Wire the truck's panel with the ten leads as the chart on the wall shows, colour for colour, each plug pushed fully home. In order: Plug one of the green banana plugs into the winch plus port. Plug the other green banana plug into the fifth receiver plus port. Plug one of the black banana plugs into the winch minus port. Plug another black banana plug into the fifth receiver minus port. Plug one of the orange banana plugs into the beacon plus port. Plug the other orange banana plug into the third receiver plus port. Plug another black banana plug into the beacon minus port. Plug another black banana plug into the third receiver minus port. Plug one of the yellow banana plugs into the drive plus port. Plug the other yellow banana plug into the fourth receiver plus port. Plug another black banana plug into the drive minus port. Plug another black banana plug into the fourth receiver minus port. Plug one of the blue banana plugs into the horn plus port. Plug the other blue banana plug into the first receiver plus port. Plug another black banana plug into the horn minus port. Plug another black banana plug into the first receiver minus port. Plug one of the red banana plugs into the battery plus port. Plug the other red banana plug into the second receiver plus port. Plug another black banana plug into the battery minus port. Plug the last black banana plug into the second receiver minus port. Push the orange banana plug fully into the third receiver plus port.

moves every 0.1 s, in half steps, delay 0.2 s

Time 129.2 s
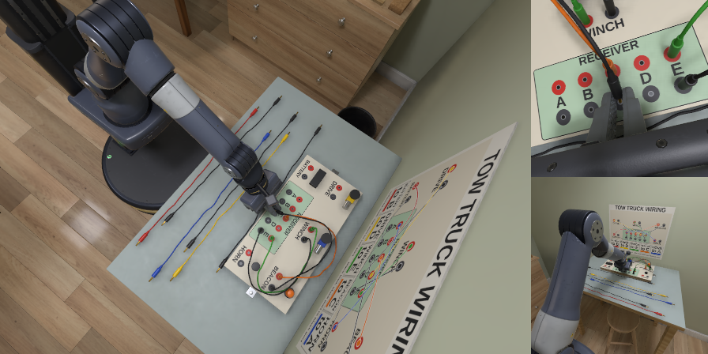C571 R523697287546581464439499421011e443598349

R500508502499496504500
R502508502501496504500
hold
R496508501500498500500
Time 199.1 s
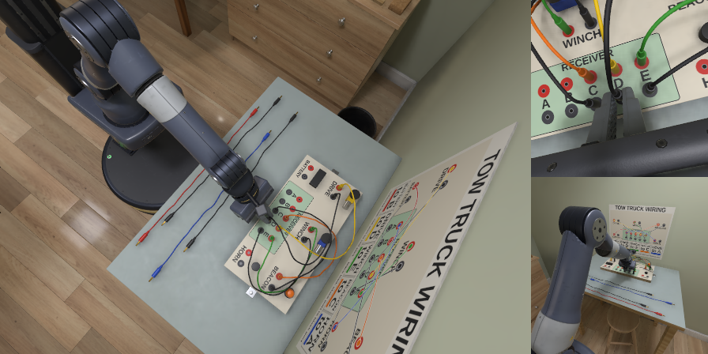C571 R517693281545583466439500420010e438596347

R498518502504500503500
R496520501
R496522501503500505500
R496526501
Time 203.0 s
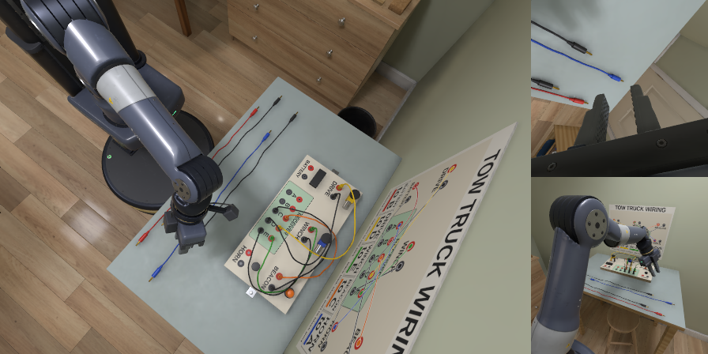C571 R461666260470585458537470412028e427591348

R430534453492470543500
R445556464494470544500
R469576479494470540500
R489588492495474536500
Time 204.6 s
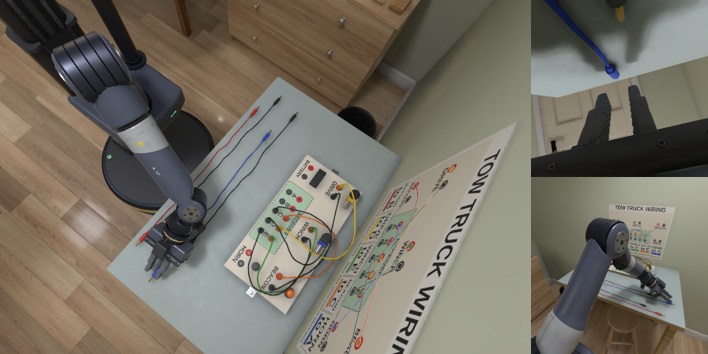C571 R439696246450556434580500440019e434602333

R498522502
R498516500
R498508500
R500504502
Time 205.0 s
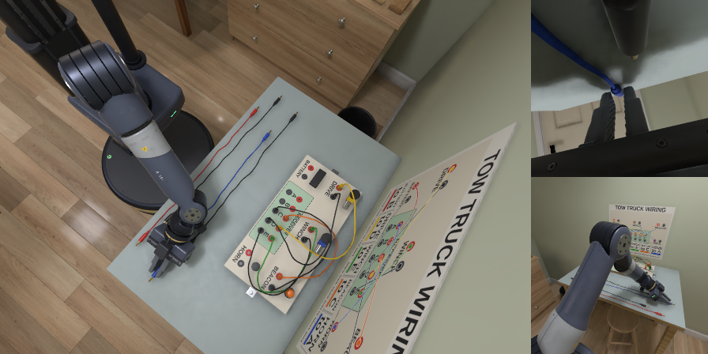C571 R439702246451556433581500441013e436605331

hold
hold
R500500502500500500487
hold
hold
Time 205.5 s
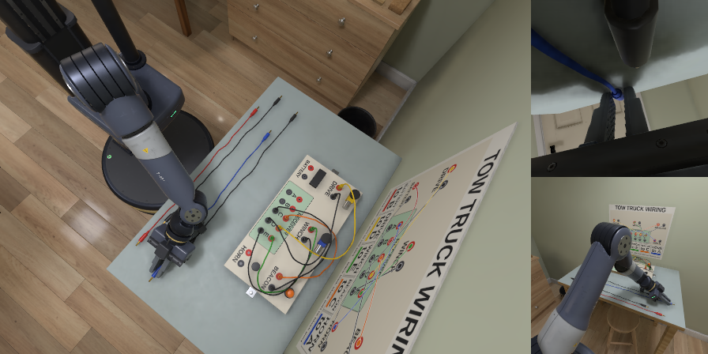C571 R439703246451556433581500441013e436605330

hold
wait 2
R500482500
R502462500500502498500
R509446505504508488500
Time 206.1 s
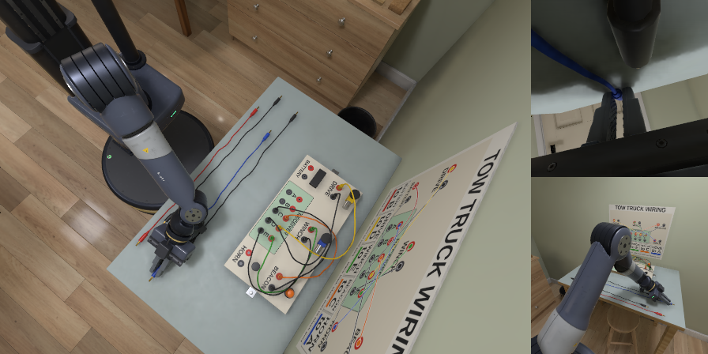C571 R439703246451556433581500441010e436605330

R521442509508516475500
R533444511509522465500
R539450512512526459500
R542460514512528457500
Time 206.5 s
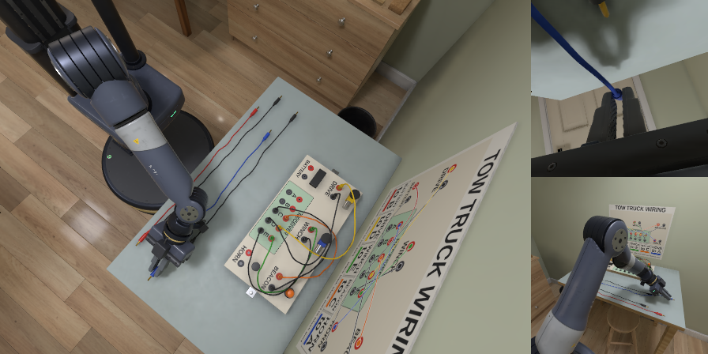C571 R442693247453562438577494436010e433600335

R546470515513528455500
R546480517513528455500
R546484517513528455500
R548490517513528455500
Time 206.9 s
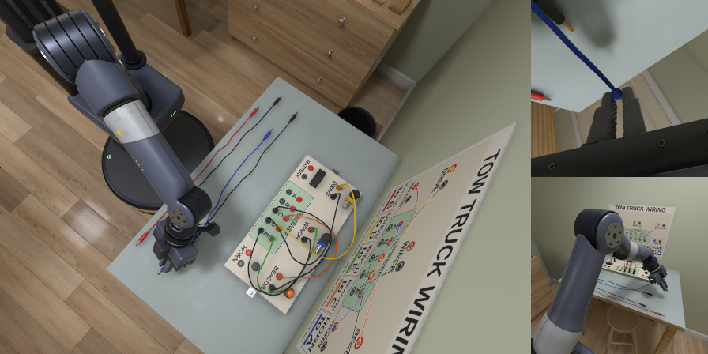C571 R451684250464580453557479421010e430596338

R548494517513528455500
R548496517512528457500
R548498517512528457500
R550498519513528455500
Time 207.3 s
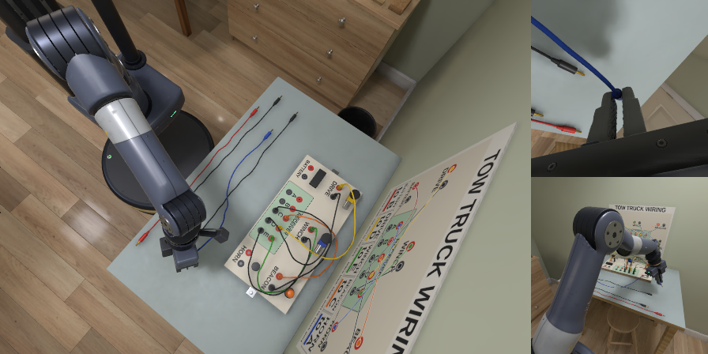C571 R462682253485593466530472409010e428595339

R548498517513526455500
R550498519513526455500
R550500519513528455500
R552502518513528455500
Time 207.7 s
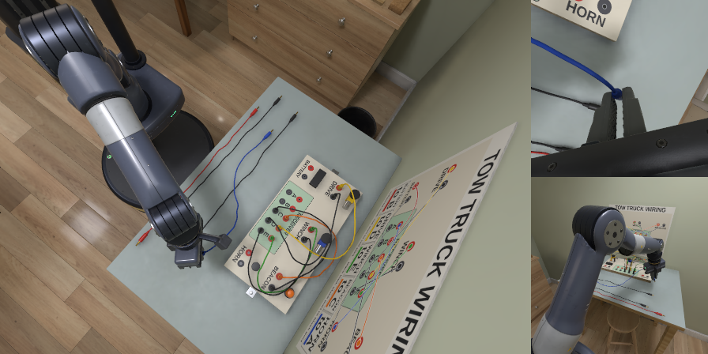C571 R473682257510596476501475403010e426595339

R554508518513528455500
R560520517512526459500
R563532513509522465500
R563536501505514477500
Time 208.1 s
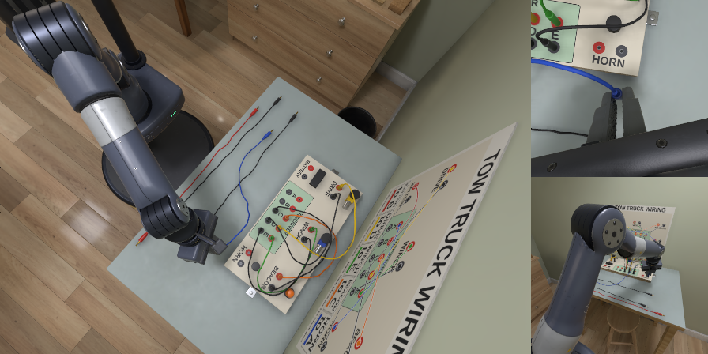C571 R485683261537591479474489404010e424594339

R556530488504506486500
R543520482501502494500
R529510484
R513502492
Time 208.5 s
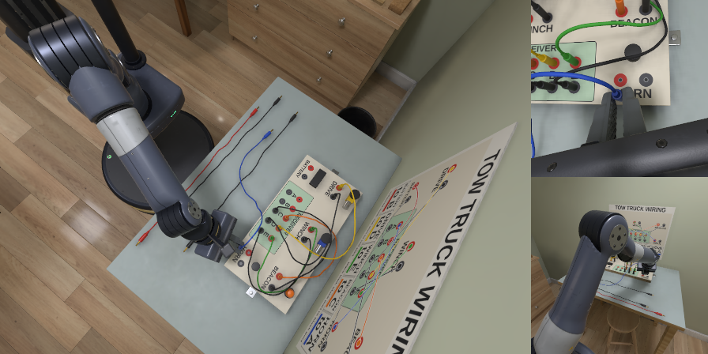C571 R498689261551583479462500407010e429598335

hold
hold
hold
hold
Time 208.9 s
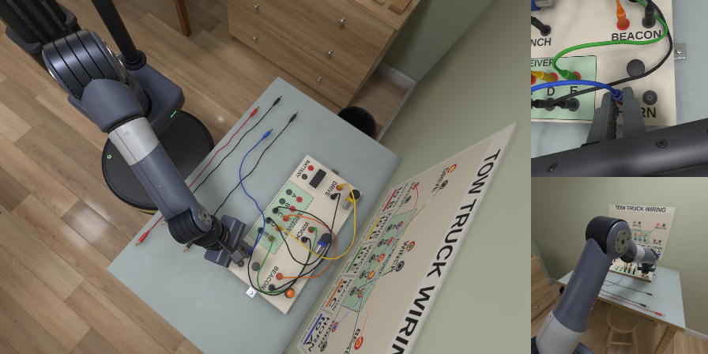C571 R502691258552583478462500407010e431601333

hold
hold
hold
hold
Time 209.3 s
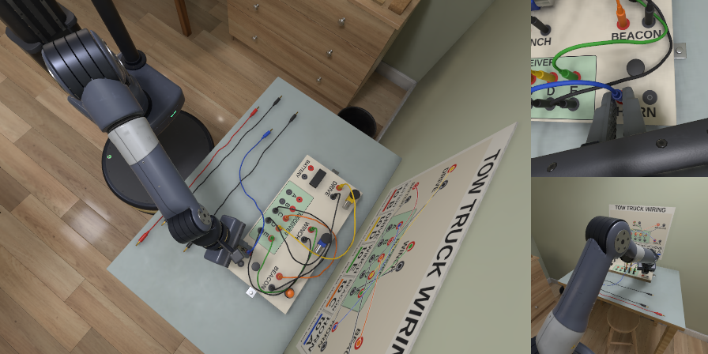C571 R502691258552583478462499407010e431601333

hold
R500498502
R500502502
R500504500
R500506500
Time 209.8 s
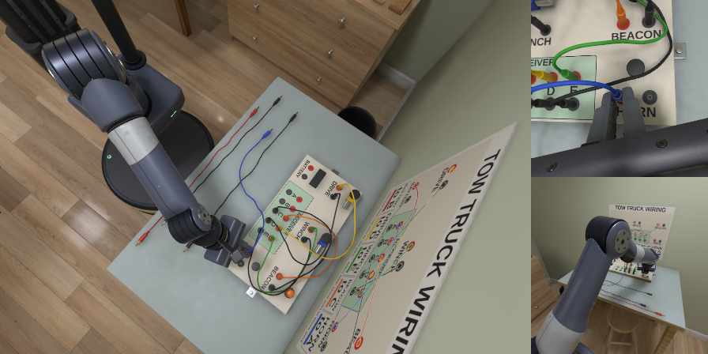C571 R502691258551583478462500407010e431601333

R498506502
R498506502
R498508502
R498512502
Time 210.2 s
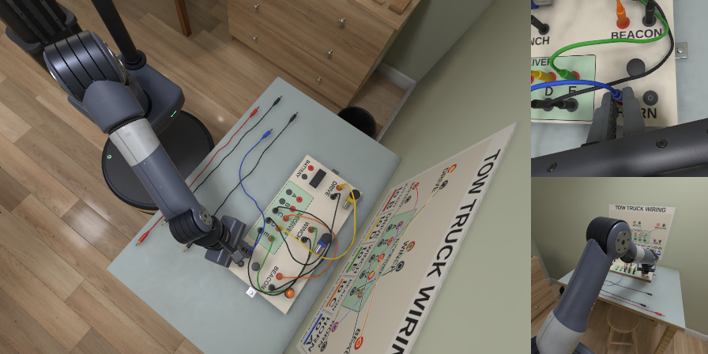C571 R503692258552583478462499407010e432601332

R496514501
R496518501502500502500
R496516501
R496518501503500505500
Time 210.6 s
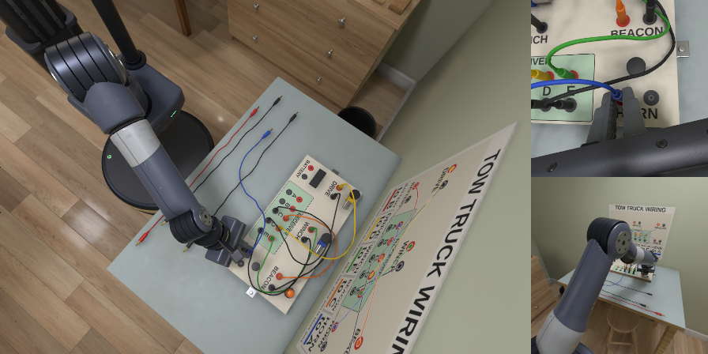C571 R503694258552583478462499407010e432602332

R496522501
R496526501
R496522501501500506500
hold
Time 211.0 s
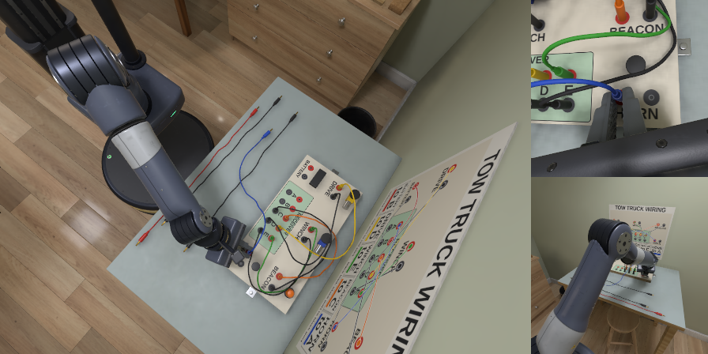C571 R503696258552583479462500407010e433603331

hold
R496512501502500502500
R498504502
R498500502502500502500
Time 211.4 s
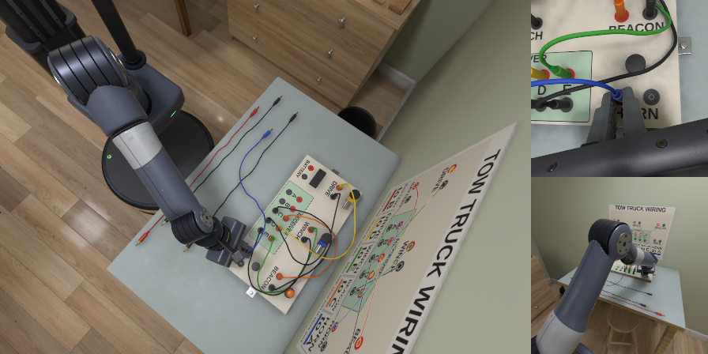C571 R503696258551583478462499407010e433603331

R498496502500500500500
hold
hold
hold
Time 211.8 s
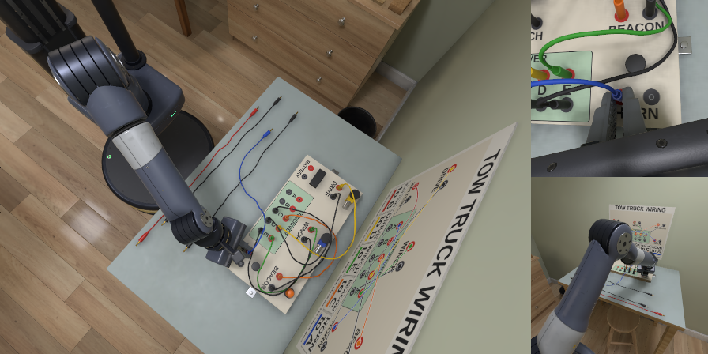C571 R503696258551583479462500408010e433603331

R498498500500500500511
hold
hold
hold
R498496502
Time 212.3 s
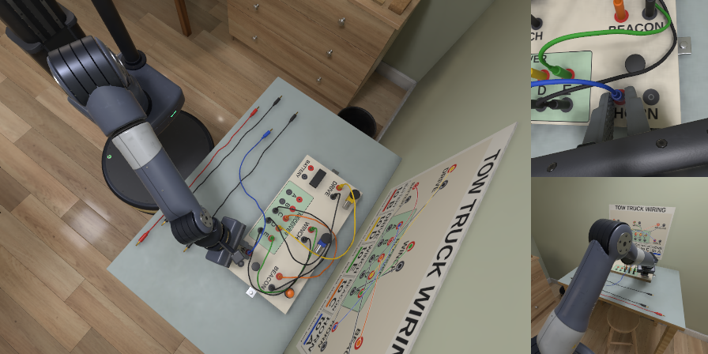C571 R502696258552583479462500408020e433603331

R491484505
R483466508502502498500
R474446510512510502500
R468434514525520508500
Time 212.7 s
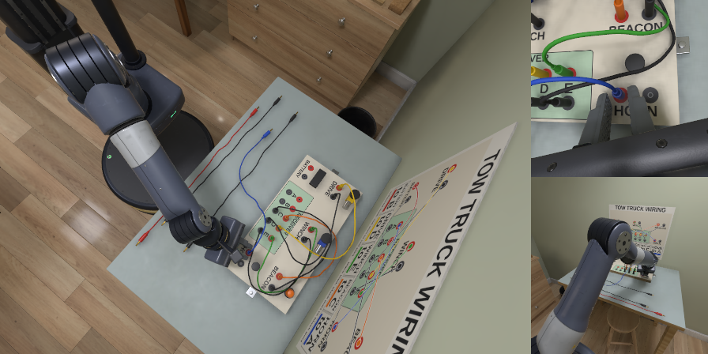C571 R501694259552583479462500408021e432602332

R465424517535528511500
R465422521539532512500
R471428532543534512500
R481438548545534513507
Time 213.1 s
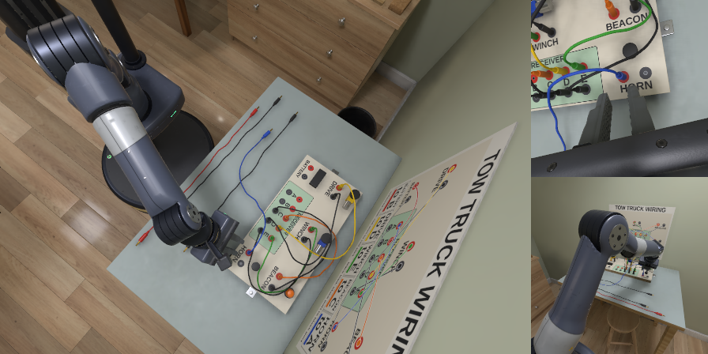C571 R495679262544589488447515417021e428597336

R498454568545534513500
R512470587541534512500
R522486598539532512500
R528494601537528509500
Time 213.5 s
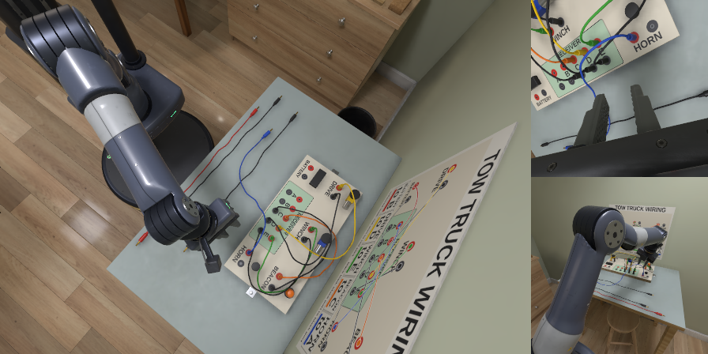C571 R492667274536593507426533441028e426595338

R532498602535526509500
R532498602535526509500
R531500604535528509500
R532498602535528509500
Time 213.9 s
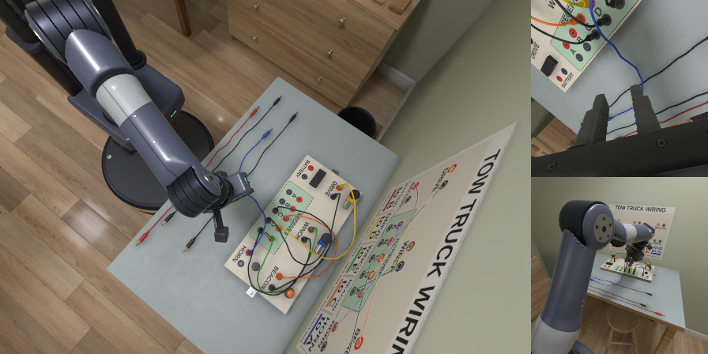C571 R499666295532592524413538469028e428592344

R531498604535528509500
R530500601535528509500
R530498601535526509500
R532500602535528509500
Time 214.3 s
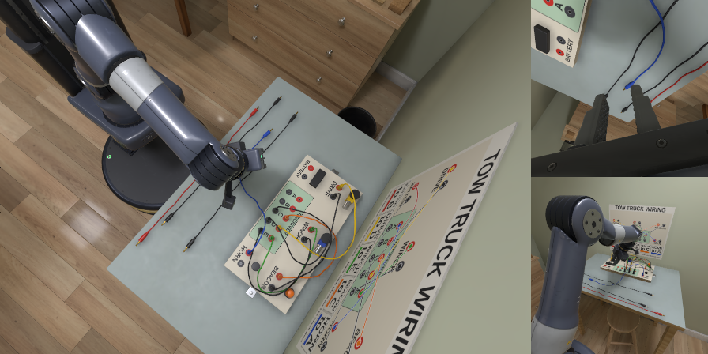C571 R506666318532586540407536498028e430591350

R532504600535528509500
R529512595537530509500
R525532580539532510500
R519554563543534510500
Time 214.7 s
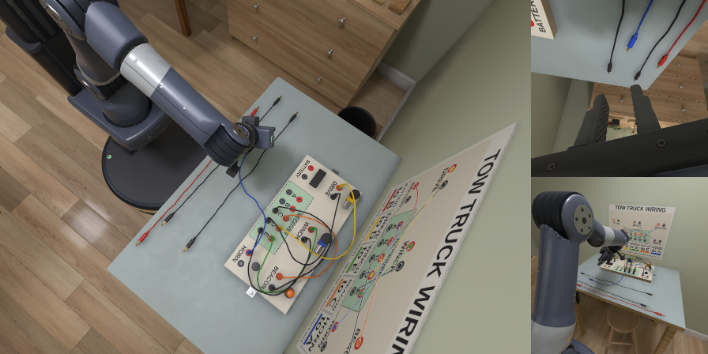C571 R513667340536576554407526527028e431589356

R511574536539532510500
R502586512533528509500
R498580500523520505500
R498570498514512502500
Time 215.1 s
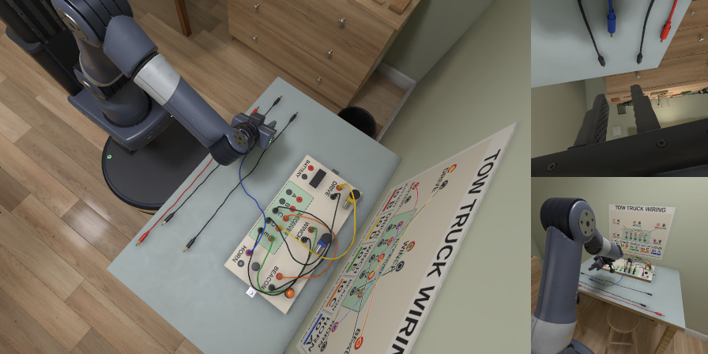C571 R517680351545561565416507553028e436592355

R498550500
R498534500
R498516500500500500500
hold
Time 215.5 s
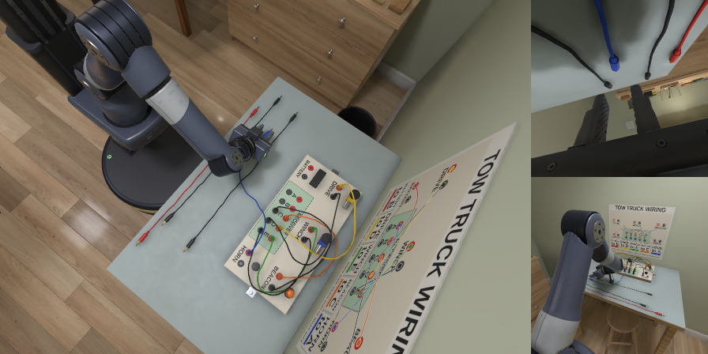C571 R517694351549556567420500560028e443598348

hold
hold
R501508508500516500485
R504518515500528500500
R500524512498522500500
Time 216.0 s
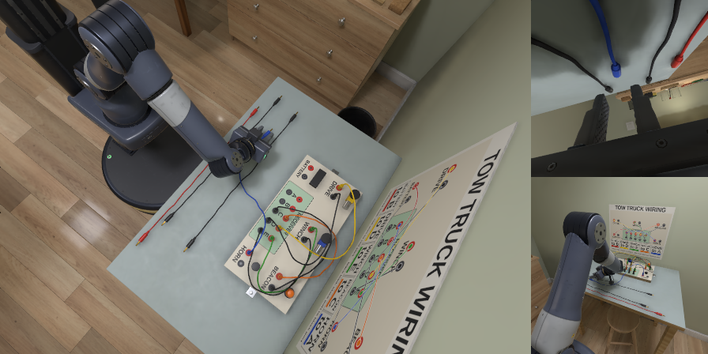C571 R517695351549556567420500560028e444599347

R499526504
R498522500
R498516500
R498508500
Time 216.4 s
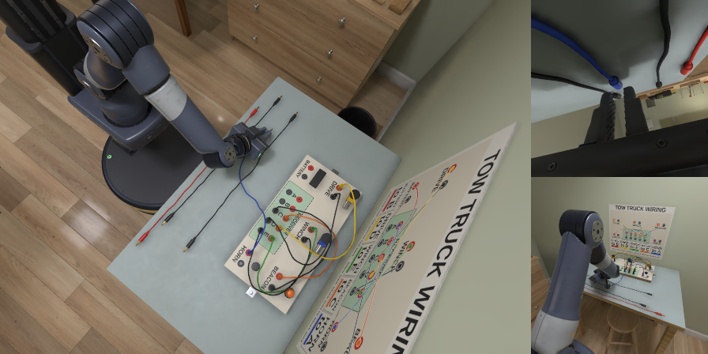C571 R518700353558556559429500570013e444598349

R498504500
hold
hold
R498498500500500500487
